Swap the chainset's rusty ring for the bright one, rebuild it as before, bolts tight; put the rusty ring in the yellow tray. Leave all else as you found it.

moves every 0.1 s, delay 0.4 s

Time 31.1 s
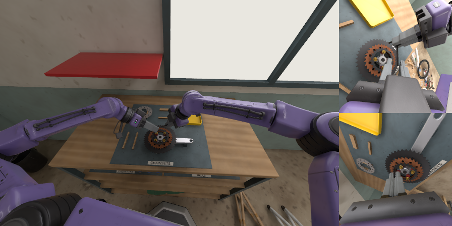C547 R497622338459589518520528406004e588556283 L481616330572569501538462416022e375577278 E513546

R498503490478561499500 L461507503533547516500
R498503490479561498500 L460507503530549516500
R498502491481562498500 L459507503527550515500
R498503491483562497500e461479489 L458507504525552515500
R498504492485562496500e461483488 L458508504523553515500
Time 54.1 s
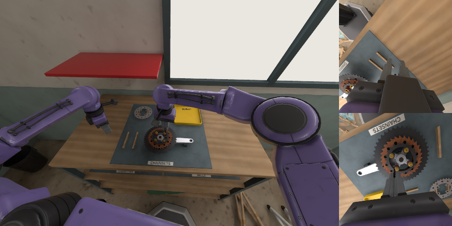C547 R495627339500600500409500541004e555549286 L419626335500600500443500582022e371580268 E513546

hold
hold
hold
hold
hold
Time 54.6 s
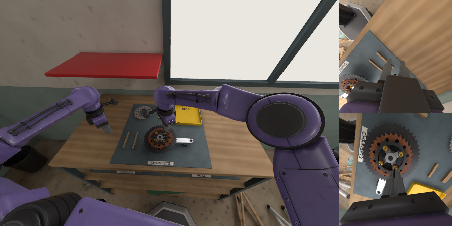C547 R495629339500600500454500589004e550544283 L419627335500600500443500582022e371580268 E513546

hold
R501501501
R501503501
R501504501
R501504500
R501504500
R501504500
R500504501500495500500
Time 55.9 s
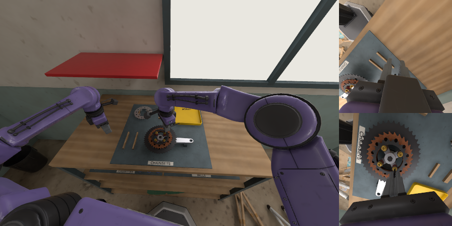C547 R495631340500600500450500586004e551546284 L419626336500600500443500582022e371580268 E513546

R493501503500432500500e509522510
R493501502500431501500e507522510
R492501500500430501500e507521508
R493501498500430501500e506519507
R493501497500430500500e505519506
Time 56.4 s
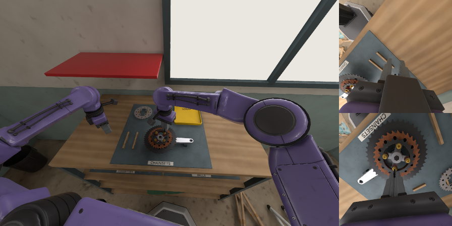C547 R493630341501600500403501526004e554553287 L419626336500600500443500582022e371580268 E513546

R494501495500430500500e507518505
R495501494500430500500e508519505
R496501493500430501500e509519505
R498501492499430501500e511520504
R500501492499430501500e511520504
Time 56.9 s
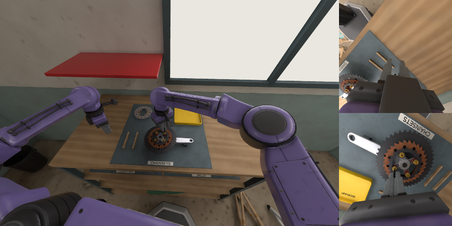C547 R490630340501600500431501428004e556561290 L419626336500600500443500582022e371580268 E513546

R501501492499430500500e511521503
R503501492500430500500e511521503
R505501493500430500500e510522503
R506501494499430500500e509521502
R507501496499430500500e509522501
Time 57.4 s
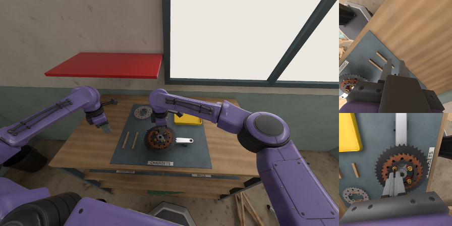C547 R490630337500600500531500405004e561569292 L419626336500600500443500582022e371580268 E513546

R508501497499430500500e508522500
R508501499499430500500e508522499
R508501500500429500500e504521500
R508501502500429500500e503522499
R507501503500434500500e500521499
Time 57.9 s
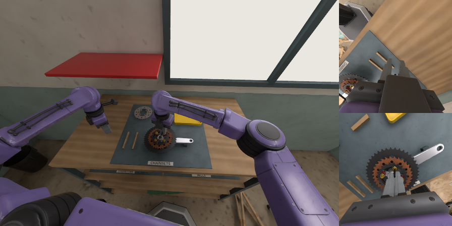C547 R492631335500600500598500481004e565579293 L419627336500600500443500582022e371580268 E513546

R505501503500454499500e498515499
R503501501500477499500
hold
R501501500499498500500
hold
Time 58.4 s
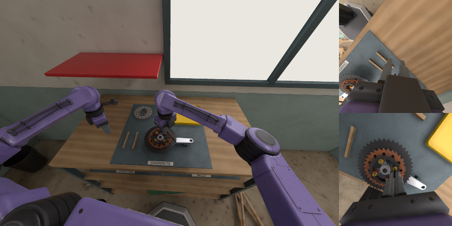C547 R495630336500600500569500572004e566587292 L419626335500600500443500582022e371580268 E513546

hold
R501498499
R501495499
R501491499
R501490499 L501498499
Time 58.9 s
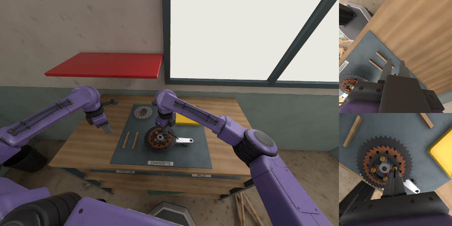C547 R495630336500600500564500577004e566588292 L419626336500600500443500582022e371580268 E513546

R503488499 L501494499500501500500
R506487499 L504490499500502500500
R517487497 L512488499500505500500
R528489494e528498496 L524489497500508500500
R543492492 L539492494500511500500
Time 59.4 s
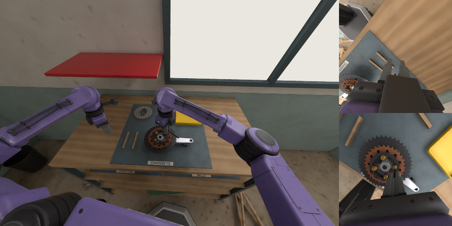C547 R495627336500600500564500577004e566585293 L419626335500600500443500582022e371580268 E513546

R553497489 L552495492500512500493
R559501488e554504483 L559499491500512500500
R561503488e553508479 L562503491500512500500
R561505488 L563506491500511500500e525487541
R561506488 L563509491500511499500
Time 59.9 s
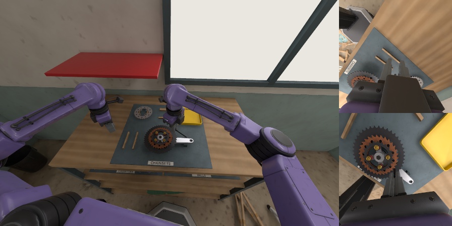C547 R509623333500600500564500577004e580584290 L431622334500600500454500589022e373577274 E513546

R561507487 L563511491500511499500
R560506487 L562513491500512499500
R555505488e537505468 L557516492500512499500
R547503490e529505472 L549517493500512499500
R530502494 L537516495500510499500
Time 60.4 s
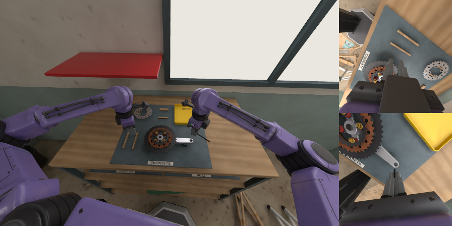C547 R536624328500600500564500577004e602587279 L459624330500600500470500595015e384570292 E513546

R513501497500499499500 L525515497500509499500
L513515499
L505515500
R500499500 L501511499
L500506500e498506500
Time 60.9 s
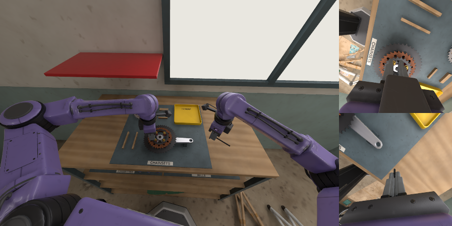C547 R553626324500600500564500577004e614589269 L479631327499600500487500599015e398569305 E513546

Le499504500
R500500500 L500501500501500500485
hold
hold
hold
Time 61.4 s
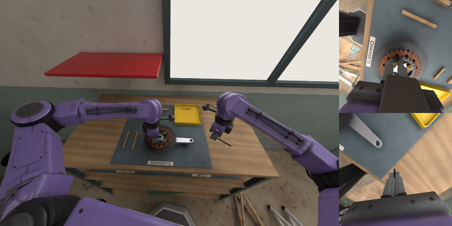C547 R554626324500600500564500577004e614589269 L481635327500600500489500599015e400571307 E513546

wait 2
L500500500500476500500
L500500500500451500500e502492500
L500500500500434500500
L500500500500430500500
L500500500500429500500e503486499
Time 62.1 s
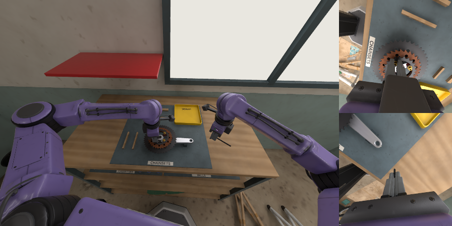C547 R554626324500600500564500577004e614589269 L481636327500600500482500598009e400571307 E513546

L500500500500429500500
L500500500500429500500
L500500500500429499500e504485498
L500500500500428499500
L500500500500428500500e504485498
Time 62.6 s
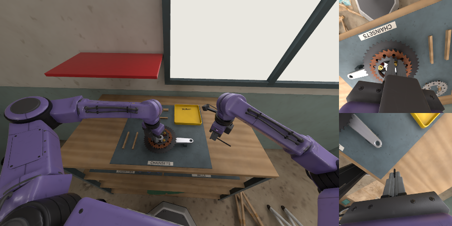C547 R554626324500600500564500577004e614589269 L481636327500600500405500533009e401565306 E513546

L500500500500429500500
L500500500499429500500
L500500500499429500500e507481496
L500500500500429500500
L500500500500429500500e509481496
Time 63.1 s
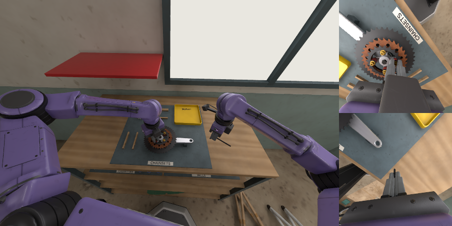C547 R554626324500600500564500577004e614589269 L481636327500600500428500430009e403558305 E513546

L500500500500429500500
L500500500500428500500e511479495
L500500500500428500500
L500500500499429500500e515477493
L500500500499429500500
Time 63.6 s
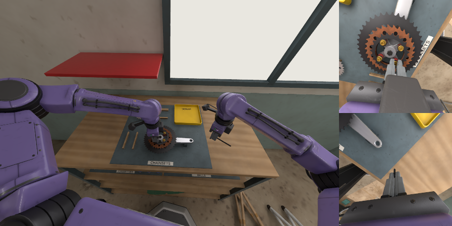C547 R554626324500600500564500577004e614589269 L481636327500600500530500404009e407548303 E513546

L500500499500429500500e519475490
L500500499500429500500
L500500499500429500500e523475488
L500500499500429500500
L500500499500429500500e529475486
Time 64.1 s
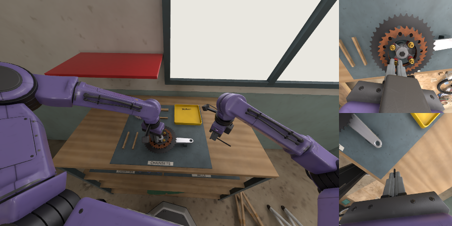C547 R554626324500600500564500577004e614589269 L481636327500600500599500484009e414537300 E513546

L500500500500433500500
L500500500500453500500
hold
L500500500500493501500
hold
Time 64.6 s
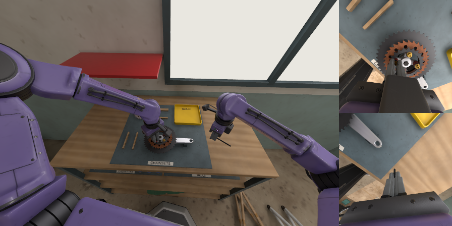C547 R554626324500600500564500577004e614589269 L481636327501600500568499574008e423528295 E513546

R500500500
L500500500500504500510
L500500500500525500507e485510507
L500500500500548500500
L500500500500565500500e468525516
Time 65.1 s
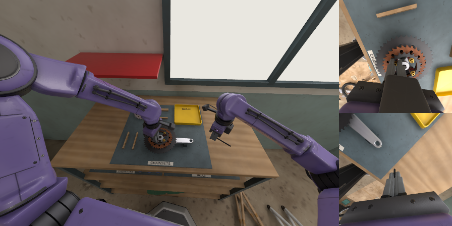C547 R554626324500600500564500577004e614589269 L481636327500600500542500591008e429524292 E513546

L499500500500570500500
L500500500500571500500e471528515
L500500500500571500500
L500500500500572500500e478528512
L500500500500572500500
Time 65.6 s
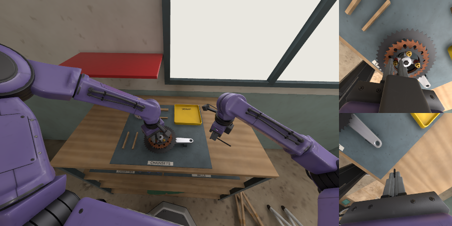C547 R554626324500600500564500577004e614589268 L481635327500600500585500552015e422529295 E513546

L500500500500571500500e482527509
L500500500500571500500
L500500500500571500500e486525507
L500500500500572500500
L500500500501572500500e489523505
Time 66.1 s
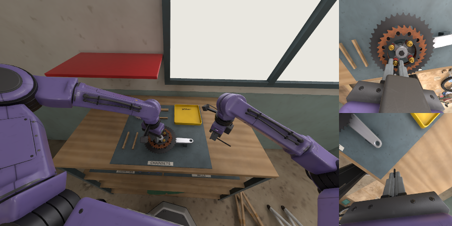C547 R554626324500600500564500577004e614589268 L481636327500600500579500438015e410543302 E513546

L500500500501572500500
L500500500500571500500e492521504
L500500500500571500500
L500501500500571500500
L500500499501572500500e495518503
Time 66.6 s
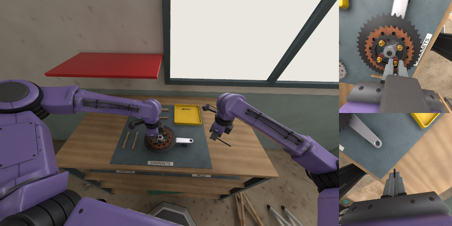C547 R554626324500600500564500577004e614589269 L481635327500600500479500402015e404553304 E513546

L500500499501572500500
L500500500500572500500e495520503
L500500500500571500500
L500500500500571500500
L500500500500571500500e496515501
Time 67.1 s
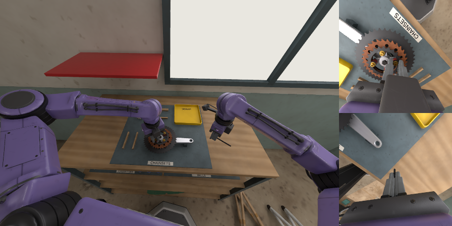C547 R554626324500600500564500577004e614589269 L481635327500600500403500475015e402561306 E513546

L500500500500572500500
L500500500500572500500
L500500500500568500500e498514501
L500500500500547500500
L500500500500523500485
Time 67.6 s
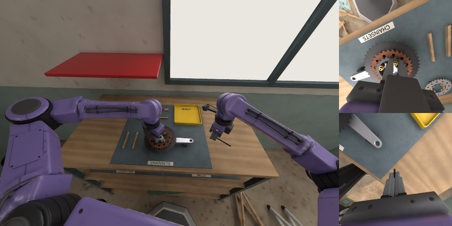C547 R554626324500600500564500577004e614589269 L481635327500600500434500575015e400568306 E513546

L500500500
L500500500500496500500
L500500499500474500500
L500500500500452500500
L500500500500436500500e501488499
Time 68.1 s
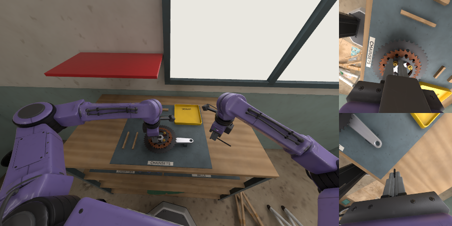C547 R554626324500600500564500577004e614589269 L481635327500600500492500600015e400572307 E513546

L500500500500430500500
L500500500500428500500
L500500500500427500500e502485498
L500500500500427500500
L500500500500427500500e503486498
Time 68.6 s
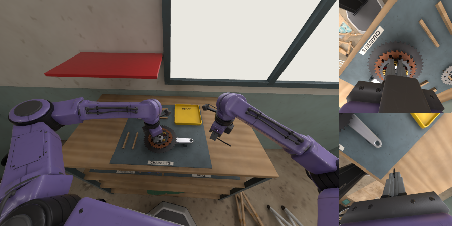C547 R554626324500600500564500577004e614589269 L481635327500600500430500571009e400568307 E513546

L500500500500427500500
L500500500500427500500e505484498
L500500500500427500500
L500500500500428500500e506482497
L500500500500428500500
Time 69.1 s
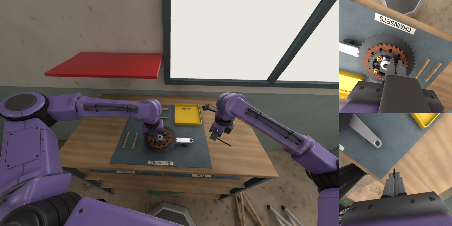C547 R554626324500600500564500577004e614589269 L481635327500600500406500467009e402561306 E513546

L500500500500428500500e508481496
L500500500500427500500
L500500500499427500500e510480495
L500500500499427500500
L500500500500427500500e513478494
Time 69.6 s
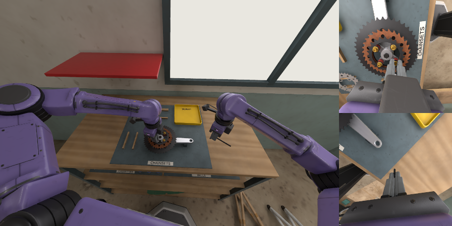C547 R554626324500600500564500577004e614589269 L481635327500600500489500401009e405552304 E513546

L500500500500427500500
L500500500500428500500e517475492
L500500500500428500500
L500500500500428500500e522474489
L500500500500427500500
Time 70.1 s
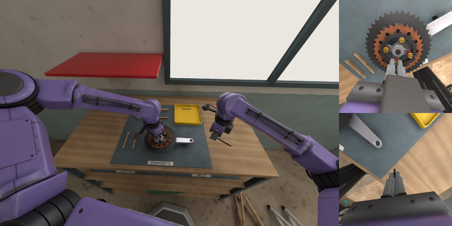C547 R554626324500600500564500577004e614589269 L481635327500600500585500447009e410542301 E513546

L500500499500427500500e527474486
L500500499500427500500
L500500500500432500500e530478485
L500500500500453500500
L500500500500476500500
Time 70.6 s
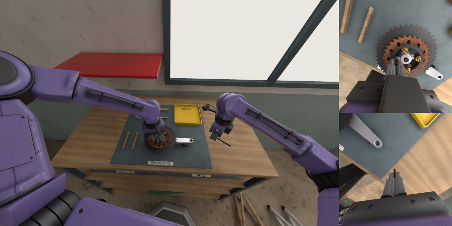C547 R554626324500600500564500577004e614589269 L481635327500600500584500554009e421530296 E513546

hold
hold
hold
L500500500500525500510
L500500500500550501507e476517513
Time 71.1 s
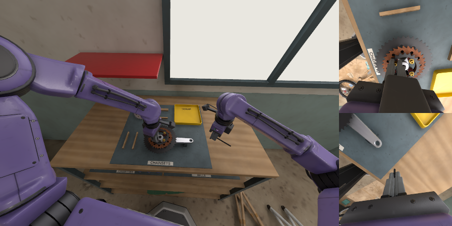C547 R554626324500600500564500577004e614589269 L481635327500600500534500594009e429524292 E513546

L500500500500567501500
L499500500500571500500e468527516
L499500500500571500500
L500500500500571500500e473528513
L500500500500571500500
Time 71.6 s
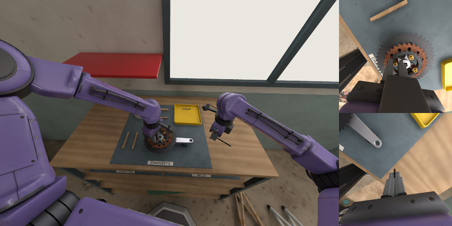C547 R554626324500600500564500577004e614589269 L481635327500600500574500568016e423528295 E513546

L500500500500571500500e479528511
L500500500500572500500
L500500500500572500500e484526508
L500500500500572500500
L500500500500571500500e488524506
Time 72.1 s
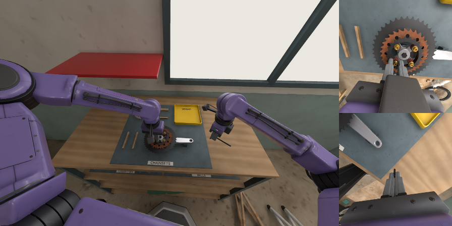C547 R554626324500600500564500577004e614589269 L481635327500600500594500465016e411540301 E513546

L500500500501571500500
L500500500501571500500e490522505
L500500499500572500500
L500500500500572500500e493520504
L500500500500571500500
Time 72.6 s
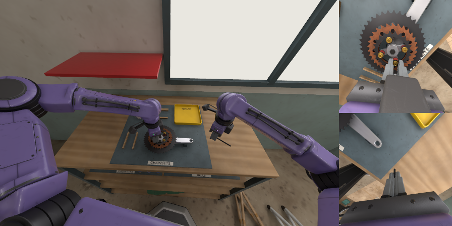C547 R554626324500600500564500577004e614589269 L481635327500600500510500401016e405551304 E513546

L500501500500571500500e494519503
L500500500501571500500
L500500500501572500500e496519503
L500500500500572500500
L500501499500572500500
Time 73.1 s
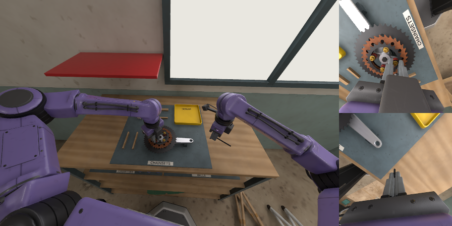C547 R554626324500600500564500577004e614589269 L481635327500600500416500446016e402559305 E513546

L500500500500571500500e498516502
L500500500500572500500
L500500500500571500500
L500500500500568500500e498514501
L500500499500547500500
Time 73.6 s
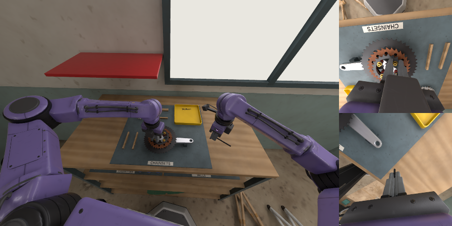C547 R554626324500600500564500577004e614589268 L481635327500600500415500552016e400567306 E513546

L500500499500524500484
L500500500500506500500
L500500500500495500500
L500500500500474500500
L500500500500452500500e500491499
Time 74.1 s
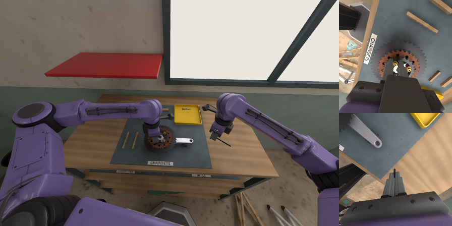C547 R554626324500600500564500577004e614589268 L481635327500600500483500599009e400572307 E513546

L500500500500436500500
L500500500500430500500
L500500500500428500500e501485498
L500500500500427500500
L500500500500427500500e502486498
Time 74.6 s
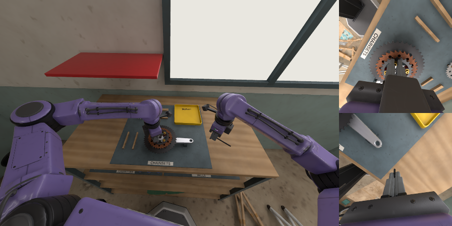C547 R554626324500600500564500577004e614589269 L481635327500600500440500580008e400569307 E513546

L500500500500427500500
L500500500500427500500e504485498
L500500500500427500500
L500500500500428500500e505483497
L500500500500428500500
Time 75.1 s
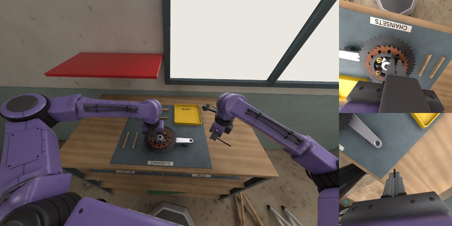C547 R554626324500600500564500577004e614589269 L481635327500600500402500481008e401562306 E513546

L500500500500427500500e507481496
L500500500500427500500
L500500500500427500500e509480496
L500500500499428500500
L500500500499428500500e511479495
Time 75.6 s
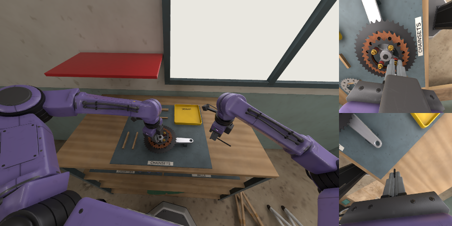C547 R554626324500600500564500577004e614589269 L481635327500600500475500403008e404554304 E513546

L500500500500427500500
L500500500500427500500e515476492
L500500500500427500500
L500500499500428500500e519475490
L500500499500428500500
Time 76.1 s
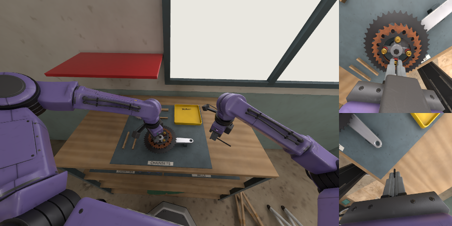C547 R554626324500600500564500577004e614589269 L481635327500600500576500436008e409544302 E513546

L500500499500428500500e524474487
L500500499500427500500
L500500499500427500500e529475485
L500500499500431500500
L500500500500453500500
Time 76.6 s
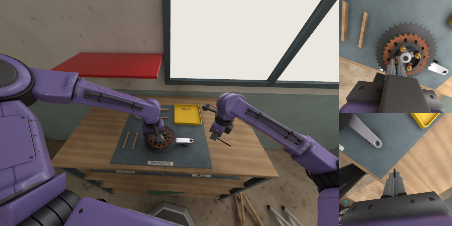C547 R554626324500600500564500577004e614589268 L481635327500600500591500541008e419532297 E513546

L500500500500476500500
hold
hold
hold
L500500500500526500510e486509507
